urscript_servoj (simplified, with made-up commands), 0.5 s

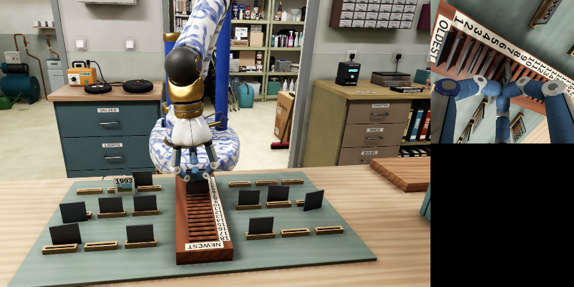R joints -43 24 -56 112 32 56 -28, 479 0 88, 6 10 -99, 100 -2 6, 1, tips 0 -10 132, 6 5 132, -6 5 132. Torso joints 508. Base. Camera 1072 -52 414, -92 15 -37, 15 99 2
servoj([-0.7448, 0.4185, -0.9787, 1.9505, 0.5535, 0.9751, -0.4866])
rq_move(253)
set_thumb([0.000, -0.010, 0.132])
set_index([0.006, 0.005, 0.132])
set_middle([-0.006, 0.005, 0.132])
set_torso([0.508])
set_base([0.000, 0.000, 0.0000])

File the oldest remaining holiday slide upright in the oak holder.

servoj([-0.8097, 0.4683, -0.9943, 1.9686, 0.4992, 0.9086, -0.4213])
rq_move(255)
set_thumb([0.000, -0.003, 0.128])
set_index([-0.001, -0.001, 0.126])
set_middle([0.002, -0.001, 0.125])
set_base([0.000, 0.000, 0.0001])
